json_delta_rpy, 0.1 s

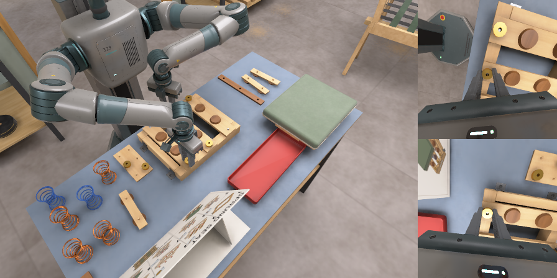R 667 -113 930, 0 0 -100, -100 -2 0, 27. L 423 -2 930, 0 0 -100, 92 39 0, 27. Base. Camera 1087 -396 1771, -42 39 -82, 70 71 -2

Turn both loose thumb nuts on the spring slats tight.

{"right": {"grip": 0.32}, "left": {"grip": 0.11}}
